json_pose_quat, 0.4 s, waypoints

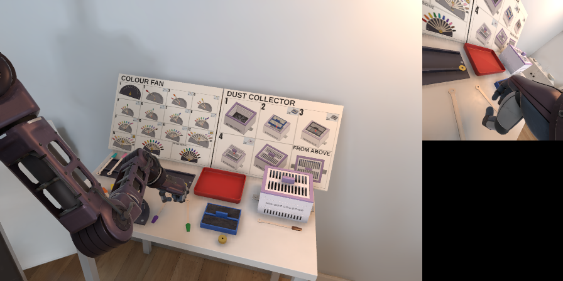R 78 -525 47, 1 -1 -100, -39 -92 1, 8, tips 15 25 91, 15 54 92, 5 37 62, -8 34 56, -18 32 49. Base. Camera -502 -142 722, 63 -56 -55, -64 -76 5
{"arm": {"position": [0.078, -0.525, 0.047], "rotation": [0.006, 0.980, -0.200, 0.005], "gripper": 0.008, "thumb": [0.015, 0.025, 0.091], "index": [0.015, 0.054, 0.092], "middle": [0.005, 0.037, 0.062], "ring": [-0.008, 0.034, 0.056], "little": [-0.018, 0.032, 0.049]}, "base": [0.000, 0.000, 0.000]}

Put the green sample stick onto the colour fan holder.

{"arm": {"position": [0.055, -0.565, 0.013], "rotation": [0.002, 0.951, -0.310, 0.002], "index": [0.015, 0.054, 0.091], "ring": [-0.008, 0.034, 0.055]}}
